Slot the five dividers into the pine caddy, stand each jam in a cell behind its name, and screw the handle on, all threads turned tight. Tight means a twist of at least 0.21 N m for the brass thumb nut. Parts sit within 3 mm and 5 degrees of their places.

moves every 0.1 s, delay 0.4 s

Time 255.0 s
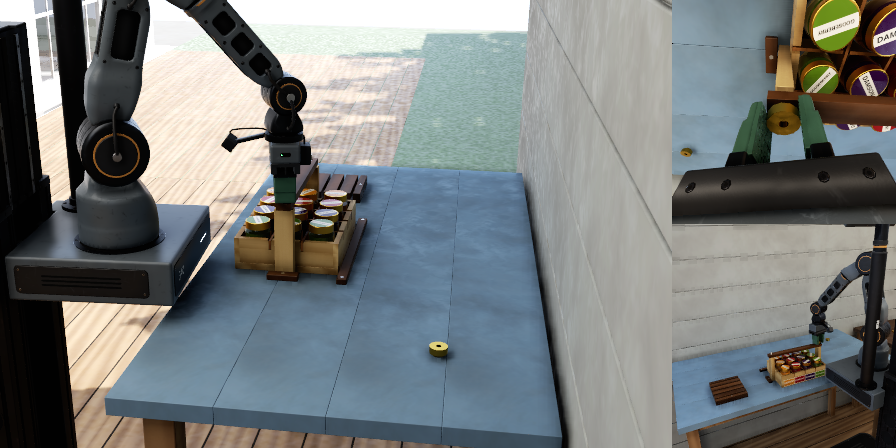C520 R479641652500600500489500599029e421533632

hold
R500500501500523500500
R500500500500547500500
R500500501500558500500
R500500501500558500500
R500500501500558500500
R500500501500558500504
R501500501500558500500
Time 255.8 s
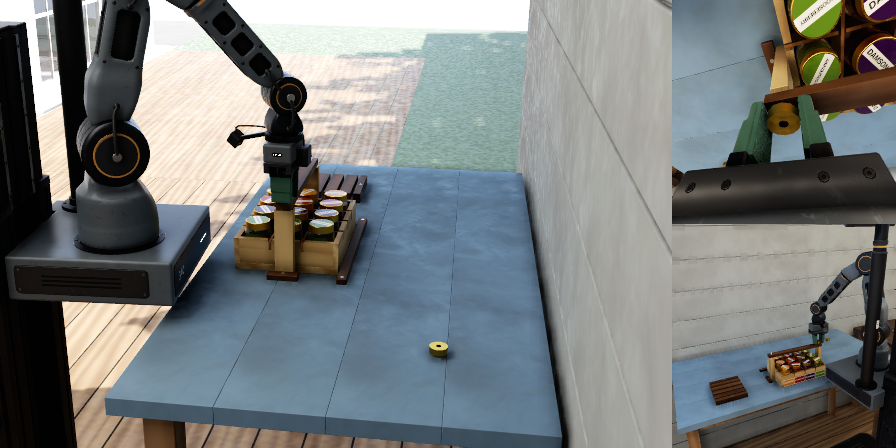C520 R479641652500600500540500592029e421533632

R501500501500558500500
R501500501500558500504
R501500501500558500500
R501500501500558500500
R501500501500558500500
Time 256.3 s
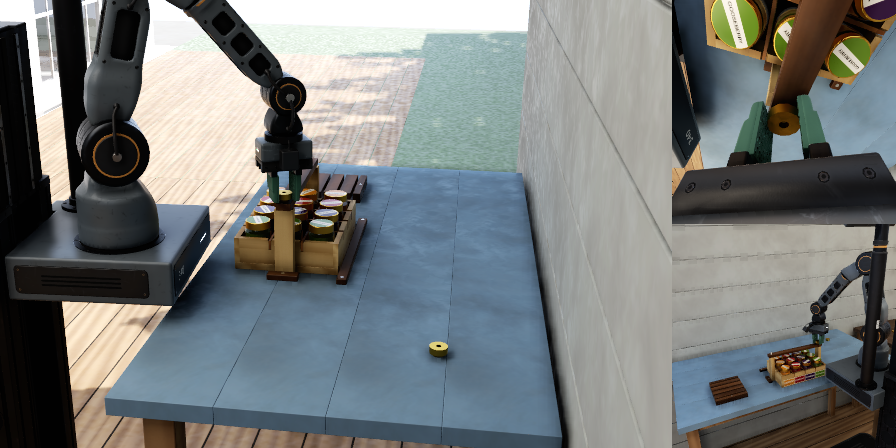C520 R478641652500600500599500512028e421533632

R501500501500558500500
R501500501500559500500
R501500501500558500500
R501500501500558500500
R501500501500558500500
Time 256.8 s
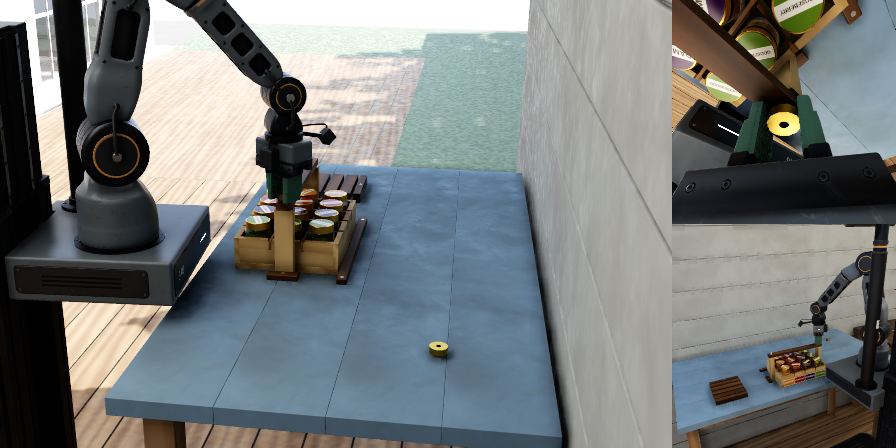C520 R478641652500600500561500420028e421533632

R501500501500559500500
R501500501500558500500
R501500501500558500500
R501500501500558500500
R501500501500559500500
